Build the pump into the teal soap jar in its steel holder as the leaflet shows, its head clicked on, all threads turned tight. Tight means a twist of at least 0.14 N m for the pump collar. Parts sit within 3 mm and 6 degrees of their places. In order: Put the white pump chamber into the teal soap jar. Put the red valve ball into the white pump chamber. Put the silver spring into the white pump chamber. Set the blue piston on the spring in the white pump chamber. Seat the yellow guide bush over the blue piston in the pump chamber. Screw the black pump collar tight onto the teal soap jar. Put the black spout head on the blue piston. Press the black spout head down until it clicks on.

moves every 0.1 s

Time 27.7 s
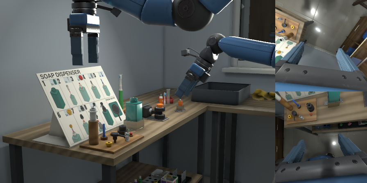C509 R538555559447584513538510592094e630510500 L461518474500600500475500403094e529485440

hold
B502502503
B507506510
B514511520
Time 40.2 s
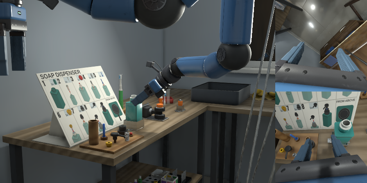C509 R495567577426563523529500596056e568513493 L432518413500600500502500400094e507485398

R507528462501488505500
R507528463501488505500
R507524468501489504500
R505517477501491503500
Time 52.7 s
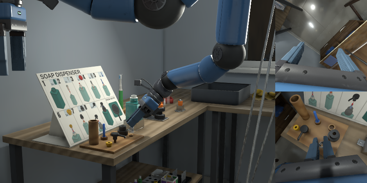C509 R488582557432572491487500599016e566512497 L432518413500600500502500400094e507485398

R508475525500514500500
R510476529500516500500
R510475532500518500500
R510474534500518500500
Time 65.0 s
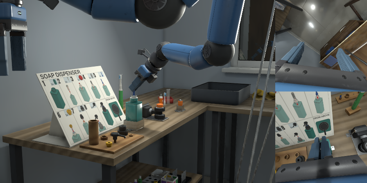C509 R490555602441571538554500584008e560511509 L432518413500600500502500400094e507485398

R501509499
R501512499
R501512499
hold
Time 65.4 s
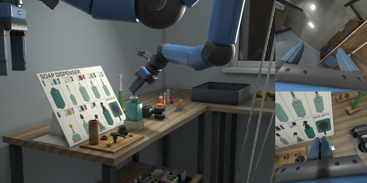C509 R490556602441571538554500584008e561511509 L432518412500600500502500400094e507485398

R500504500
R500500500
hold
hold
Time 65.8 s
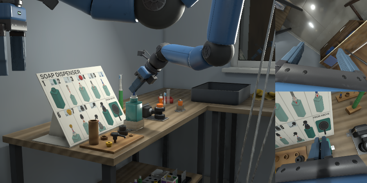C509 R490556602441572537553500584008e560511509 L432518413500600500502500400094e507485398

hold
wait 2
R500499500500500500540
R500499500500500500540
R500500500500500500540
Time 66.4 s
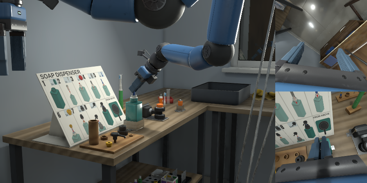C509 R490556602441572537554500584008e560511509 L432518413500600500502500400094e507485398

R500500500500500500540
R500499500500500500540
R500499500500500500532
hold
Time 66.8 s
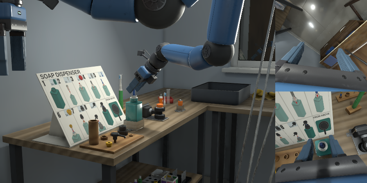C509 R490556602442572537554500584046e560511509 L432518413500600500502500400094e507485398

hold
hold
R500494499500498500500
R500484496500496500500
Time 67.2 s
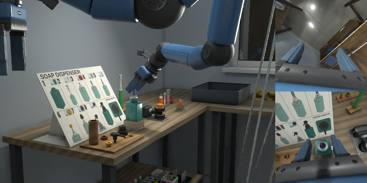C509 R490555602441572536552500585056e560511509 L432518413500600500502500400094e507485398

R497479486500490500500
R492480472500482500500
R488488460500474499500
R485498451499468499500
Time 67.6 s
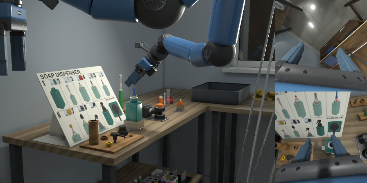C509 R487547590434573520529499596056e561511507 L432518413500600500502500400094e507485398

R485511449499467499500
R487524451500468499500
R488531452500468499500
R490532454500469499500
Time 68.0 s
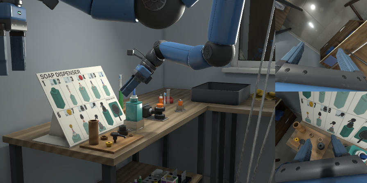C509 R481557568434574487480499598056e560511507 L432518413500600500502500400094e507485398

R491531455500469500500
R491532455500469499500
R492532456500469499500
R493531458500469499500
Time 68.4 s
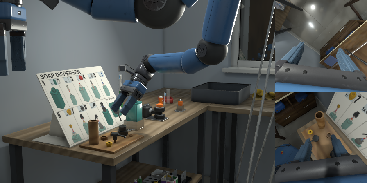C509 R477571548449575458436500577056e555510511 L432518413500600500502500400094e507485398

R494526465500474499500
R496518474501481500500
R498511484501488500500
hold
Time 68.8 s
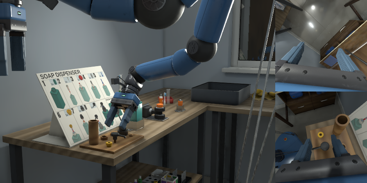C509 R475580536464576445416500554056e548508514 L432518413500600500502500400094e507485398

hold
hold
hold
R496509493500500500481
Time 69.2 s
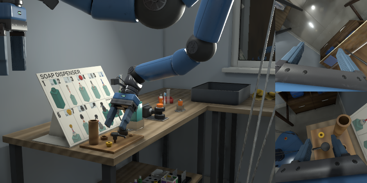C509 R475580536465576445416500554056e548508514 L432518413500600500502500400094e507485398

R491518485
R489521483
R490519485
R493515488
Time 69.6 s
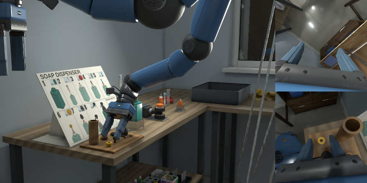C509 R471589529465576445415500553040e544507515 L432518413500600500502500400094e507485398

R495510491
R498505496
R500501499
hold
hold
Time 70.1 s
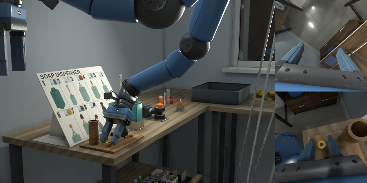C509 R469592527465576445416500554037e543506515 L432518413500600500502500400094e507485398

R500500500500500500477
hold
hold
hold
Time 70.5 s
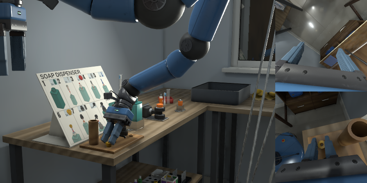C509 R469592527465576445416500553023e542506515 L432518413500600500502500400094e507485398

hold
hold
R501497500500500500491
R500487500499503500500
R500476501499506500500
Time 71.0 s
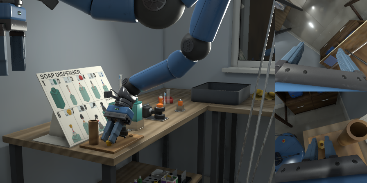C509 R469589527464575445417500555022e544507513 L432518413500600500502500400094e507485398

R502474506500509500500
R505476513500513500500
R510477525500519500500
R515477537500525500500
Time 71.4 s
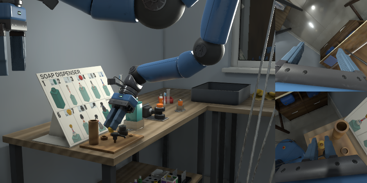C509 R472578533454576454430500571022e554510507 L432518413500600500502500400094e507485398

R518477543500528500500
R520476545500529500500
R521476546500530500500
R521476546500530500500
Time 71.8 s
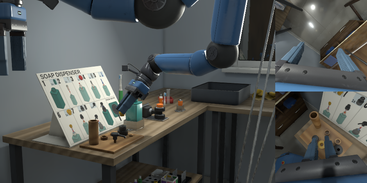C509 R480567553438575478467501595022e563512501 L432518413500600500502500400094e507485398

R521476546500529500500
R521477546501529500500
R522477546501529499500
R523477546500528499500
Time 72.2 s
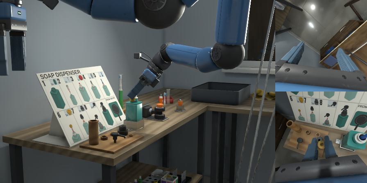C509 R490557573435576507512500599022e566512498 L432518413500600500502500400094e507485398

R523476546500528500500
R523477543501526500500
R518482534501521500500
R512487524500514500500
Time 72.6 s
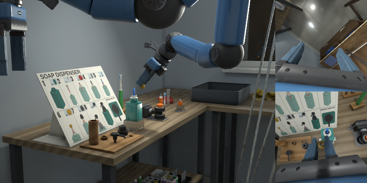C509 R499547592442575531548500588022e565512500 L432518413500600500502500400094e507485398

R506493512500507499500
R502498503
hold
hold
hold
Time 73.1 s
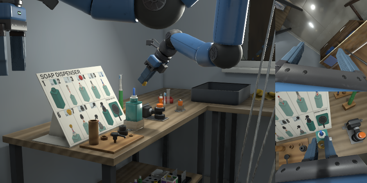C509 R501545595445576535554500584022e565512502 L432518413500600500502500400094e507485398

hold
R500501500
hold
hold
hold
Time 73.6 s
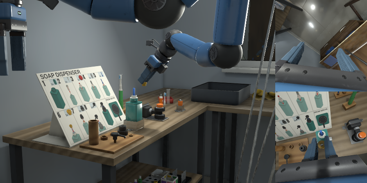C509 R501546595445576535553500585022e565512502 L432518413500600500502500400094e507485398

R491500506
R481501512
R477501515
R479502514
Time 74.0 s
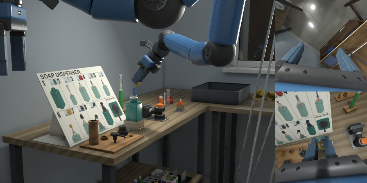C509 R493546600445576535553500585022e561511507 L432518413500600500502500400094e507485398

R486504509
R494506504
R499507501
R500508500
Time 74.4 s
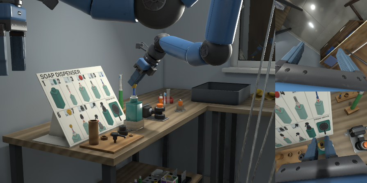C509 R490549602445576535553500585022e559510511 L432518413500600500502500400094e507485398

R501511499
R500514500
R500516500
R500515500
